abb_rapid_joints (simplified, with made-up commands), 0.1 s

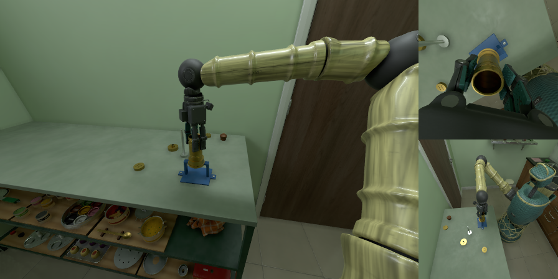R joints 145 40 59 114 130 83 141, 588 -128 164, 0 1 -100, -99 -16 0, 54. Torso joints 394. Base. Head -19 28. Camera 137 -30 421, 84 -28 -47, -32 -95 0
MoveAbsJ [145.2,40.0,59.1,114.0,130.3,83.1,140.8], v10, fine, tool0;
g_MoveTo 54.1;
Set_torso [394.3];
Set_base [0.0,0.0,0.0];
Set_head [-18.7,28.0];

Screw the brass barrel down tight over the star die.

MoveAbsJ [143.3,41.1,61.6,114.0,128.8,84.9,126.6], v100, fine, tool0;
g_MoveTo 64.3;
Set_head [-18.6,28.0];
